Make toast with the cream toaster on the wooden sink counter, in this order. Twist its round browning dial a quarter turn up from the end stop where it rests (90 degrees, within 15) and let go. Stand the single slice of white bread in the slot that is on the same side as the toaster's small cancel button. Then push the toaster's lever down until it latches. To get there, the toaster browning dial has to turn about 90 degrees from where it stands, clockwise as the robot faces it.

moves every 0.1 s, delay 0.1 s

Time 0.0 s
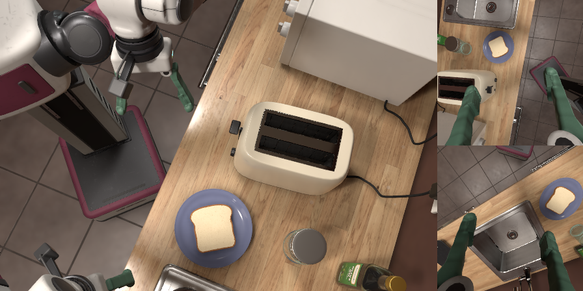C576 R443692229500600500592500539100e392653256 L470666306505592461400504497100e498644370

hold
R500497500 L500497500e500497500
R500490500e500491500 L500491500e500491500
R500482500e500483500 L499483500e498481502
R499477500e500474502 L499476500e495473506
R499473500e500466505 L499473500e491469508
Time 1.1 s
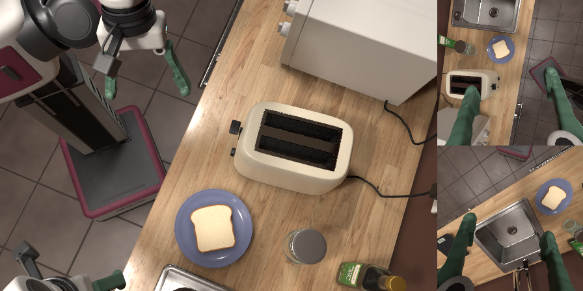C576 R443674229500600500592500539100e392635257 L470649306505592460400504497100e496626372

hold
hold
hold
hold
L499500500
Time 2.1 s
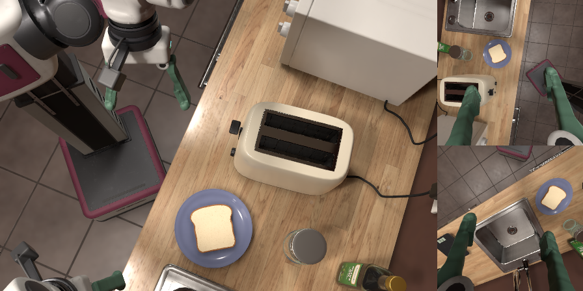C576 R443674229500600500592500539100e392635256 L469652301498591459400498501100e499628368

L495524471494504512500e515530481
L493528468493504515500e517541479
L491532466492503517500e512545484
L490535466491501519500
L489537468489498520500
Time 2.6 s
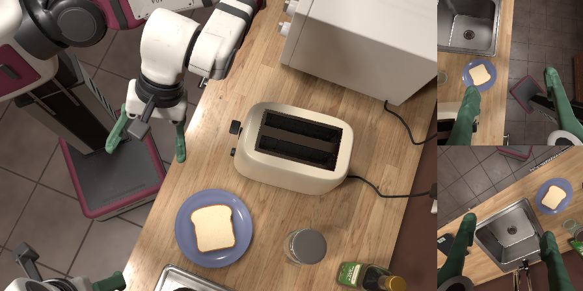C576 R444674229500600500592500539100e392636256 L466668284471581450405472509100e507646360

L490539470488495522500
L491540474488492522500
L493540479487488522500
L497540484487484521500
L502540490488480520500
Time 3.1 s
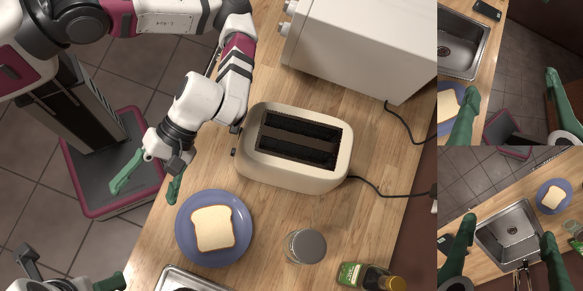C576 R444674229500600500592500539100e392636256 L461690269452551429423437508100e503680361

L507540497489476518500
L511540506490473516500
L514540514492472513500
L517539521495470510500
L519537528497469508500
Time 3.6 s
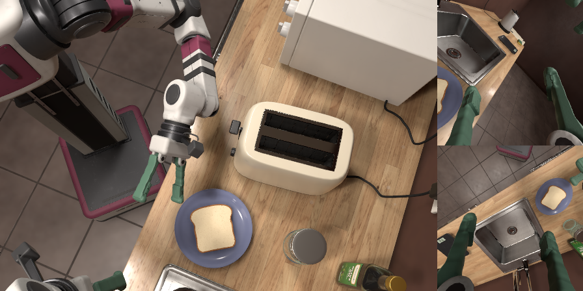C576 R444674229500600500592500539100e392635256 L467712272482523405446416490100e476707381

L518534534499469506500
L517532539501470503500
L515528542502472501500
L513524543503475500500
L510520542504478499500
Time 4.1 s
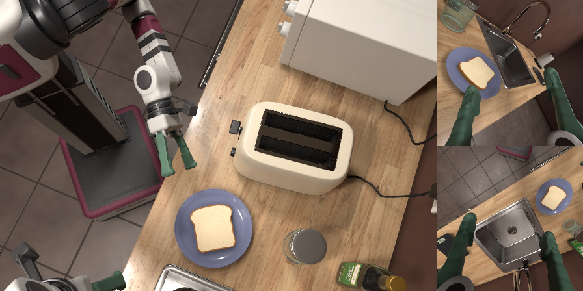C576 R443674229500600500592500539100e392636256 L476729292534523409466413465100e442711398

L507516539505481498500
L504512533505484498500
L502508526504487499500
L501505518502491499500
L501502510501495499500
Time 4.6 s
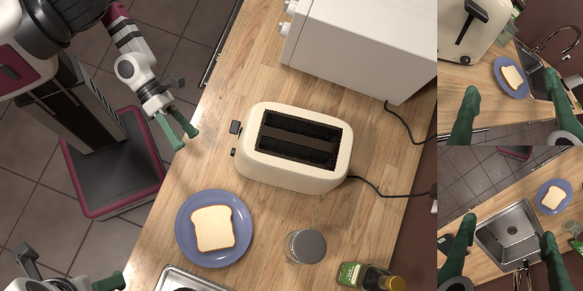C576 R443674229500600500592500539100e392636256 L479736309559528425476417450100e420705402

hold
hold
hold
hold
L502502502501498498460
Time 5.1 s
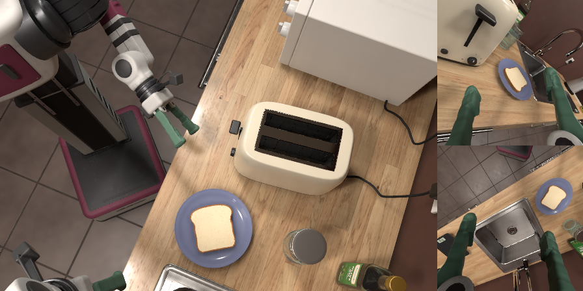C576 R444674229500600500592500539100e392636256 L479736312563528428477418448100e418704403

L506506506502495496460
L512513509504490493460
L517519511506487491500
L518524509507486492460
L516526506507487493460
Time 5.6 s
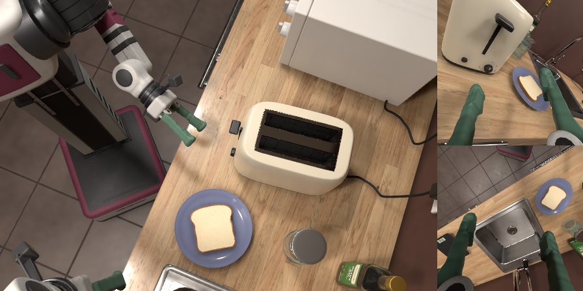C576 R443674229500600500592500539100e392636256 L485743316576525440477424439083e416707398

L511521503505491496460
L506513501503495499466
L502507500
hold
hold
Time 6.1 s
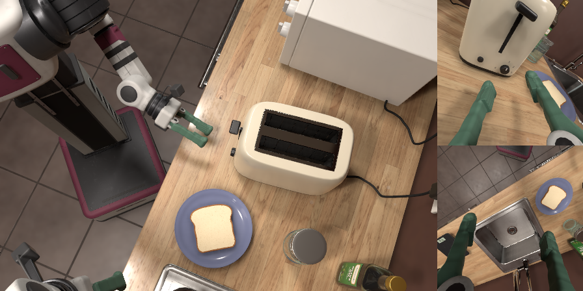C576 R444674229500600500592500539100e392636256 L490751317584524451481429432045e417713391

hold
hold
hold
L504502498
L509506496
L516512491
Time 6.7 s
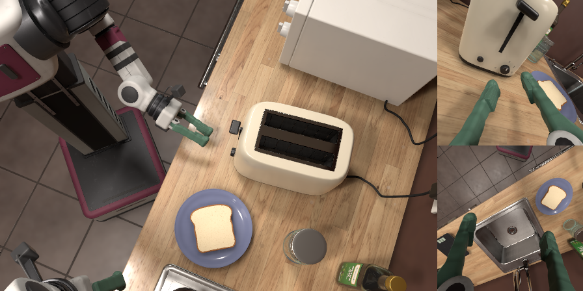C576 R443674229500600500592500539100e392636256 L491752316584524451481429432036e417714391

L521516488
L524516487
L523514487
L518510490501499500500
L512505493
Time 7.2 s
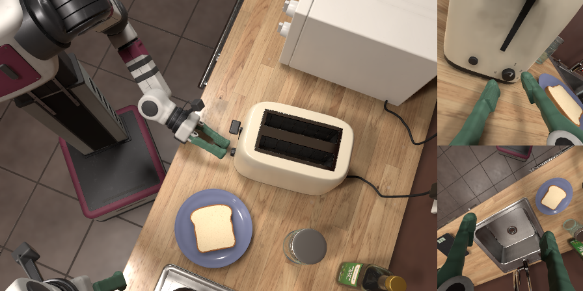C576 R444674229500600500592500539100e392636256 L503759310584524451481429432036e431719385

L507502496
L504501498500500500477
L502501499
hold
hold
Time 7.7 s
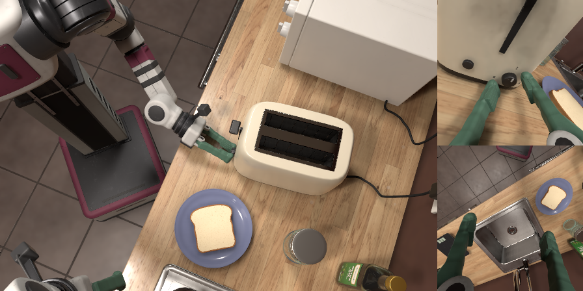C576 R443674229500600500592500539100e392636256 L506761308584524452481430432036e435721382

hold
hold
hold
hold
hold
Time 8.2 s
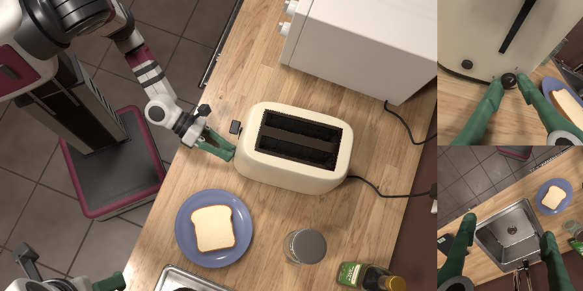C576 R443674229500600500592500539100e392636256 L506760308584524452481430432022e435721382

hold
hold
L499500501503500500500
L499500501508500498500
L500500501514500496500
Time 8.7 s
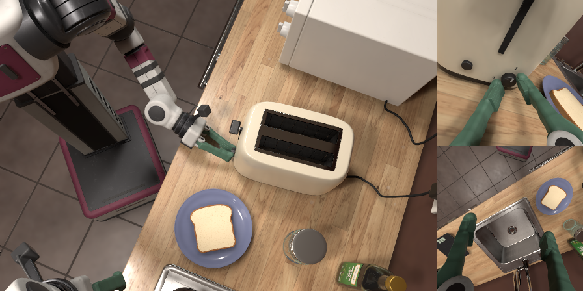C576 R443674229500600500592500539100e392636256 L506760308584525452481431430021e435721382

L500500501519500495500
L500500501523500493500
L500500501525499492500
L500500501526499492500
L500500501527500493500
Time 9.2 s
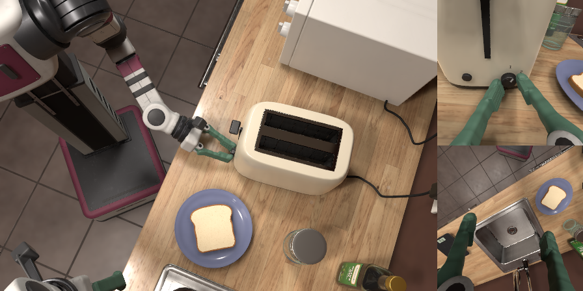C576 R443674229500600500592500539100e392636256 L506761308588532464475468409021e430723377

L500500501528500493500
L500500501528500492500
L500500501528500492500
L500499501528500492500
L499499501528499493500
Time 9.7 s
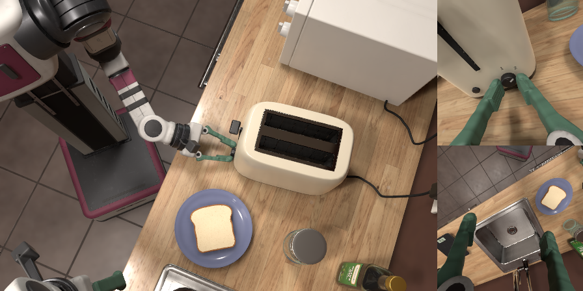C576 R443674229500600500592500539100e392636256 L506761309592534480473516405021e426725369

L499499500527499493500
L499499500526500492500
L499499500525500493500
L499500499519500495500
L499500499512500497513
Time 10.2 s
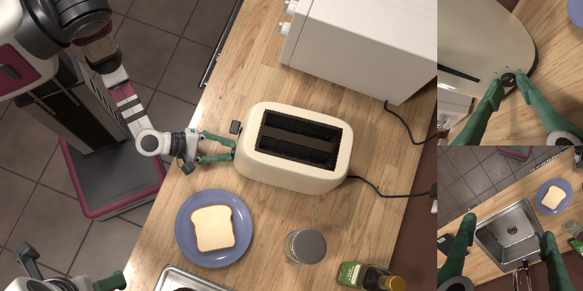C576 R444674229500600500592500539100e392636256 L507760310597526497480566428021e427727362

L499500498506500498500
hold
hold
hold
hold
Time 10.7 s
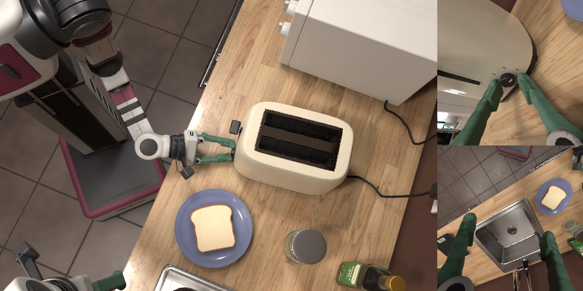C576 R443674229500600500592500539100e392636256 L506761310597524499482572433029e427727360

hold
hold
hold
hold
R500500500
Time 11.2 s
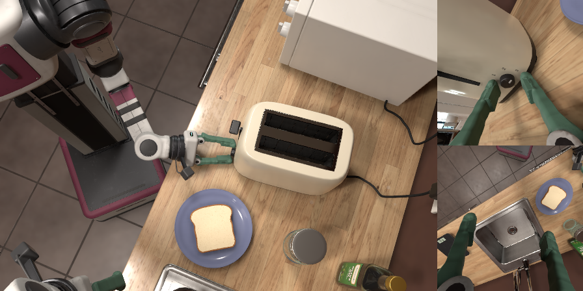C576 R443674229500600500592500538100e392636256 L506761310597524499482572433034e427727360

L500500501
hold
L500500501
hold
hold
L496498500500501500497
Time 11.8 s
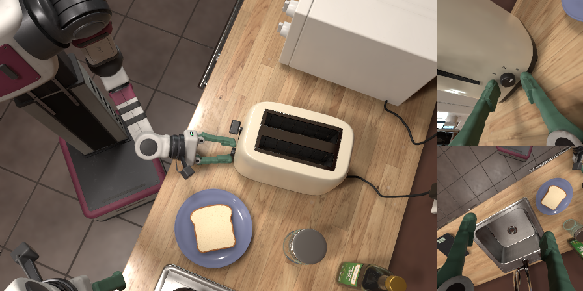C576 R443674229500600500592500539100e392636256 L506761310597524499482572433034e427727360

L492495501499502500500
L487491506497506499500
L484486512495513499500
L481481515493521499500
R500499502 L477478516492528500500
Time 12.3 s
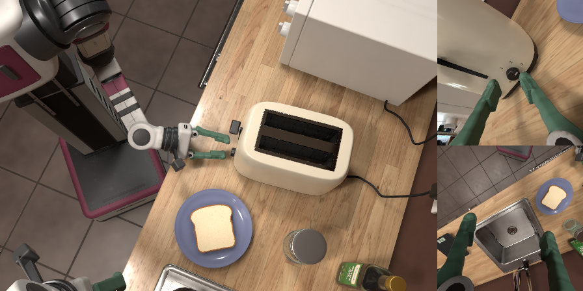C576 R443674228500600500592500539100e392636256 L501757312597523488475569432031e421725369

L471480511493530504500
L467483505495529508500
L473488500497521507500
L482493498499513505500
L491497497500507502500
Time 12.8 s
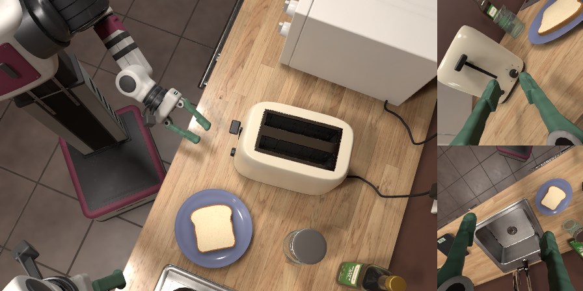C576 R443674229500600500592500539100e392636256 L486747318578527443440559446031e417709397

hold
hold
hold
hold
hold
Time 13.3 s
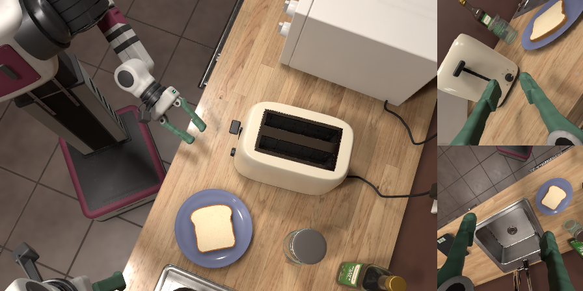C576 R443674229500600500592500539100e392636256 L484746317574528438436557449031e418707399

hold
L500499499
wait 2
L500500500
hold
L499500497499501501500
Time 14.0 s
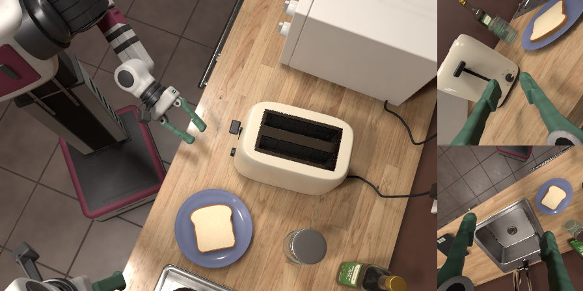C576 R443674229500600500592500539100e392636256 L484746317574528438436558449031e418707399

L495497486497505502500
L489493467493512505500
L481489451491519509500
L473488444492524512500
L469491446495525514500
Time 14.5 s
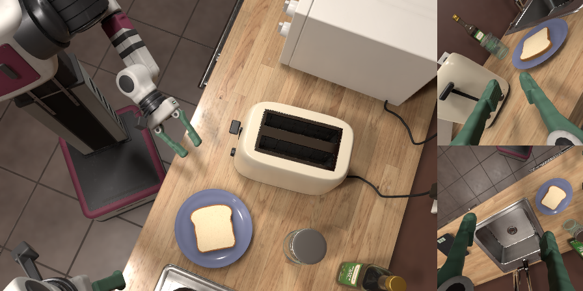C576 R443674229500600500592500539100e392636256 L479743304560527425424548456031e423710397

L471495454500523514500e542512488
L478498466505518512500e541509487
L487500478507512508500e534506488
L494500487506507505500
L497500495503504503500
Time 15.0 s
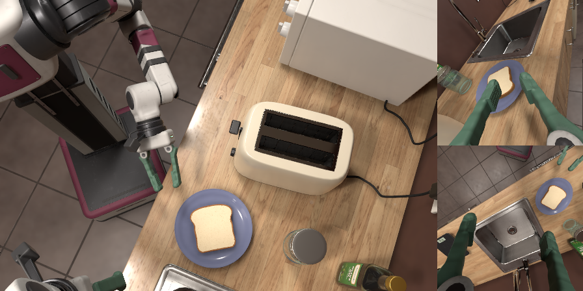C576 R444674229500600500592500539100e392635256 L467741282524537410405529487031e441716390

hold
hold
L500500500
hold
L501501498501500500500
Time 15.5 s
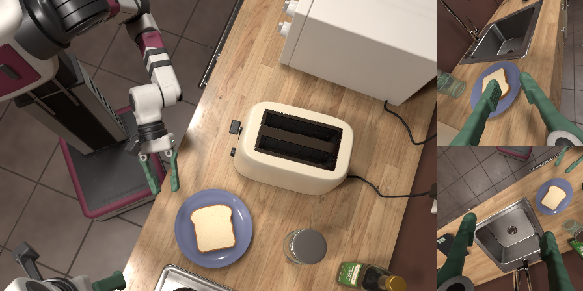C576 R443674229500600500592500539100e392635256 L466741281520540411404527491031e445716389

L503504493502500502500
L508508486504501504500
L516513475507502506500
L524517466511502507500
L531516460514499509500
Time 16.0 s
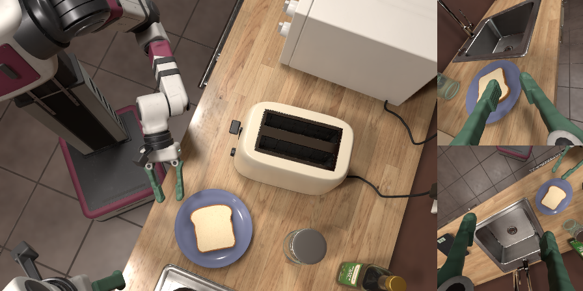C576 R443674229500600500592500539100e392635256 L470745274516547413403522494031e453719381

L536513457516496510500
L538509456517494509500
L536505458517492509500
L531502463516491508500
L525502471513492507500
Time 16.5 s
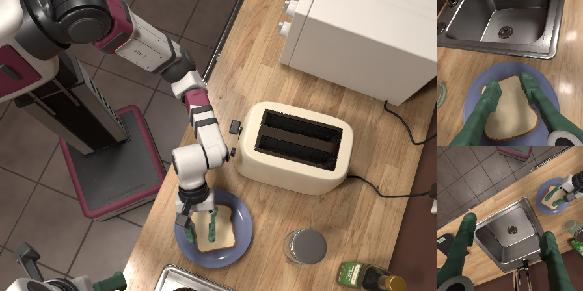C576 R444674229500600500592500539100e392636256 L489751251511572432401506490031e474718348

L516502482509495505500
L508502491505497502500
L503501497
hold
hold
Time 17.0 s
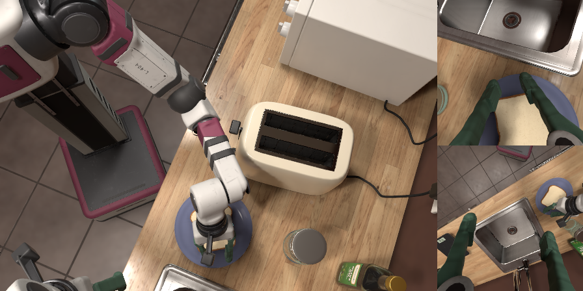C576 R444674229500600500592500539100e392635256 L497752241510582444402500482031e479712331

hold
hold
hold
hold
hold
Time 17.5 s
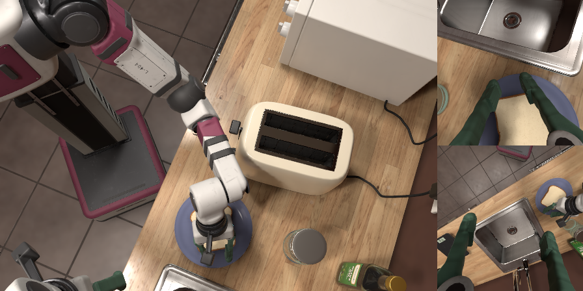C576 R444674229500600500592500539100e392635256 L497752241511582444402500482031e479712331

L499505500
L499510500
L500516500
L500521501500500501500
L500520502
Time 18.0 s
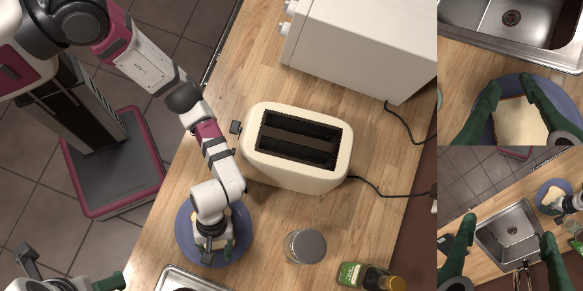C576 R443674229500600500592500539100e392635256 L497758241510582444402500482031e477713331

L500516502
L499510506
L498505510
L497502515
L497501519
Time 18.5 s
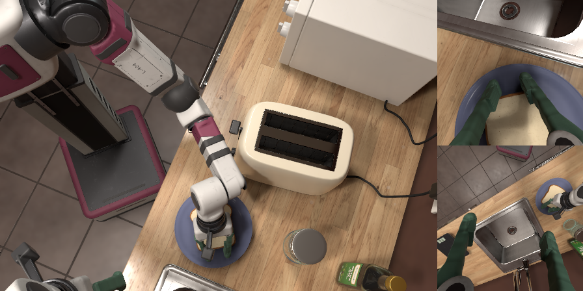C576 R443674229500600500592500539100e392635256 L496764244510582444402499482031e475715333

L496500521
L496500522
L496500523
L496500521
L496500519
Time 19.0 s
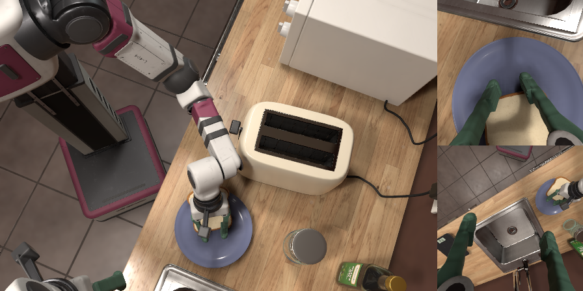C576 R444674229500600500592500539100e392635256 L494764256510582444402499482031e475717345

L497499516
L498497510
L498493504500501500500
L498486501499503498500
L497479501497507496500
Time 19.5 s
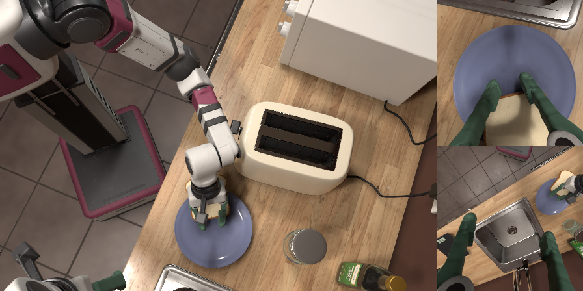C576 R444674229500600500592500539100e392635256 L493762262510582443401500483031e475717352

L492476506495514492500
L488477514493520489500
L486483522492525486500
L486488527492527484500
L487492530492526483500
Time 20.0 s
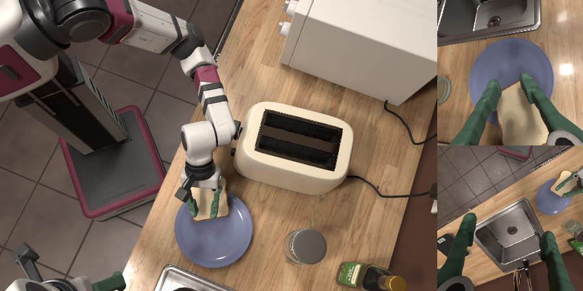C576 R443674229500600500592500539100e392635256 L487751269504574432403520516031e478713364

L488495530492525483500
L489497529493523483500
L492498528493520482500
L494501527494518482500
L496503525495516483500
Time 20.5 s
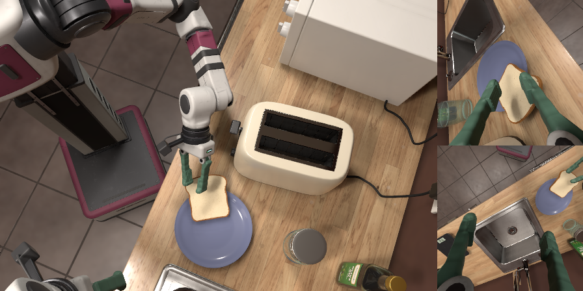C576 R444674229500600500592500539100e392635256 L482748286495564424430552549031e475706384

L499505523495513482500
L501507521495510481500
L503508519495508479500
L505509517496506478500
L506510515497503477500
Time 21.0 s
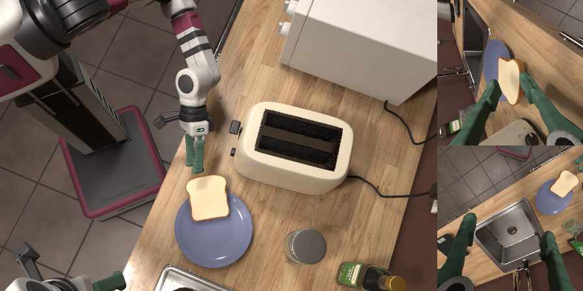C576 R444674229500600500592500539100e392635256 L482752298501558419464576554031e466703396

L507510512498500479500
L506508507499499484500
L504506503499499490500
L502503502500499495500
hold
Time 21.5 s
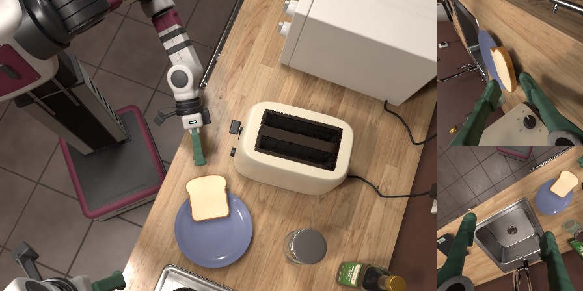C576 R443674229500600500592500539100e392635256 L485756302517553417488585552031e453707399

L500500500
hold
L500501499
L501504496
L503508492
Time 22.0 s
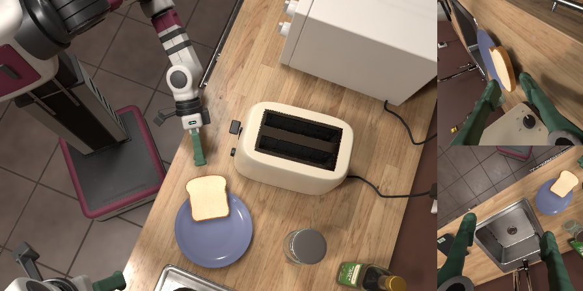C576 R444674229500600500592500539100e392635256 L485756302518554417489584552031e453707399

L504512486499501500500
L505514481
L505510480500501500500
L504505482
L503501483
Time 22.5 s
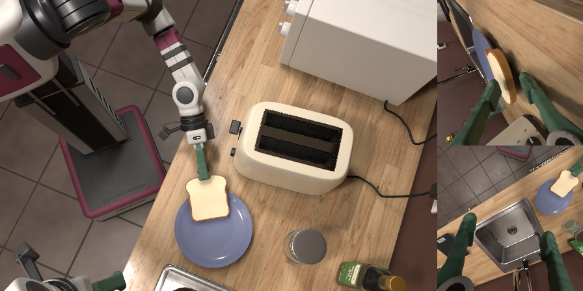C576 R444674229500600500592500539100e392635256 L488762293516553417489585552031e453714390

L503500485
L502500489
L501500493
L501500496
hold
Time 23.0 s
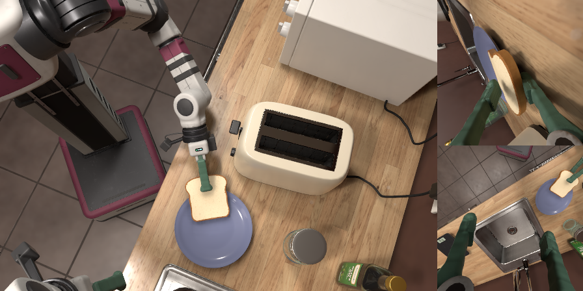C576 R443674229500600500592500539100e392635256 L489762286516553417489585552031e456716385

hold
L500500501500500499478
hold
hold
hold
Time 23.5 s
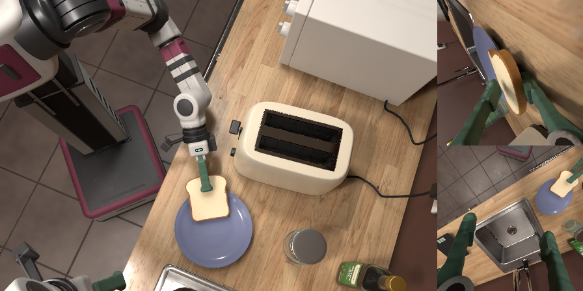C576 R443674229500600500592500539100e392635256 L489762286517553417490585552031e456716384

hold
hold
hold
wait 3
L500498500
L500495499
